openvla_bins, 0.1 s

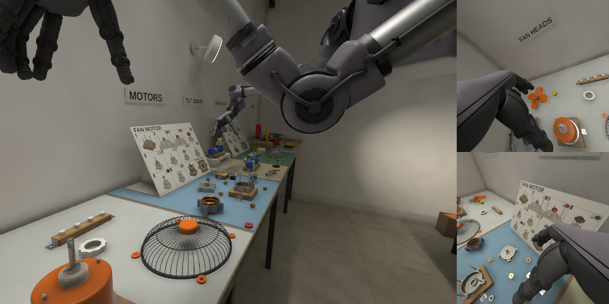R -17 -87 1091, 16 92 -37, -99 13 -9, 96, tips 15 -12 123, 26 105 124, 5 106 125, -11 40 66, -27 38 59. L -193 -103 282, -5 98 20, 100 4 6, 96, tips 15 12 123, 26 -105 124, 5 -106 125, -16 -106 122, -40 -102 103. Base. Camera 360, 5 -98 -20

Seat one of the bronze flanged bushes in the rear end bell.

128 128 128 128 128 128 255 128 130 129 128 126 129 128 126 128 128 128 128 128 128 128 128 128 128 128 128 128 255 128 128 128 128 128 128 128 128 128 128 128 128 128 128 128 128 128 128
